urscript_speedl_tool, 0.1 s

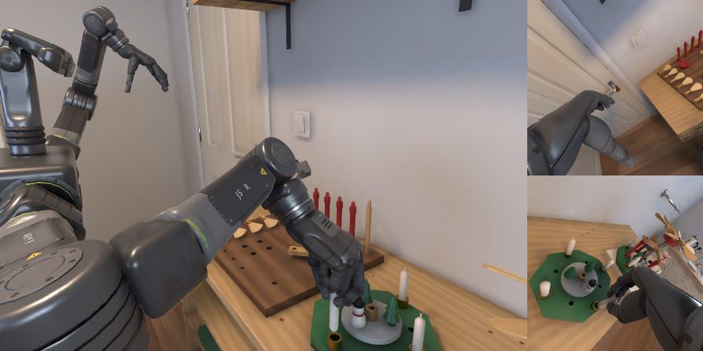R 97 309 410, -1 100 0, 88 0 -48, 5, tips 15 35 124, 24 55 125, 6 55 125, -10 42 56, -22 42 51. L -377 -16 1043, 0 100 0, -86 0 -52, 96, tips 15 12 123, 21 -106 124, 4 -106 125, -13 -107 122, -28 -104 102. Base. Camera 437, -1 27 96, 100 4 0

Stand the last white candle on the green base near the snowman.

speedl(in_tool([0.002, 0.006, 0.036, -0.01, 0.06, -0.04]), a=5) # right
rq_move(255) # right
set_thumb([0.000, 0.000, 0.000]) # right
set_index([0.000, 0.000, 0.000]) # right
set_middle([0.000, 0.000, 0.000]) # right
set_ring([0.000, 0.000, 0.000]) # right
set_little([0.000, 0.000, 0.000]) # right
speedl(in_tool([-0.003, -0.001, 0.001, 0.00, 0.00, 0.00]), a=5) # left
rq_move(0) # left
set_thumb([0.000, 0.000, 0.000]) # left
set_index([0.000, 0.000, 0.000]) # left
set_middle([0.000, 0.000, 0.000]) # left
set_ring([0.000, 0.000, 0.000]) # left
set_little([0.000, 0.000, 0.000]) # left
set_base([0.000, 0.000, 0.00])
